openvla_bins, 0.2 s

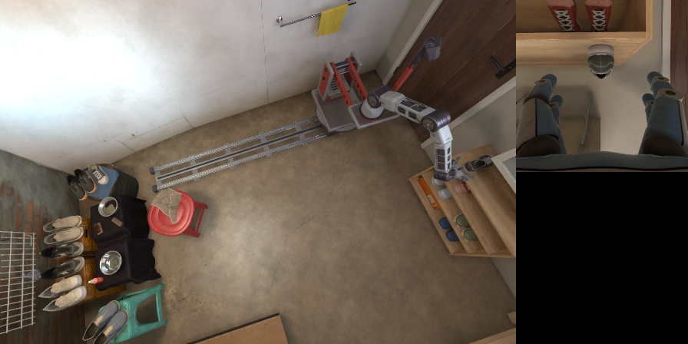R 1407 -22 1579, 88 -16 44, -32 -89 33, 126, tips 19 -74 147, 18 74 147, -18 74 146, -18 -74 147. Base. Camera 2340, -8 -31 -95

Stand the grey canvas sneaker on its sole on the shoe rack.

126 128 127 128 127 129 255 128 128 128 128 128 128 128 128 128 128 128 128 128 128 128
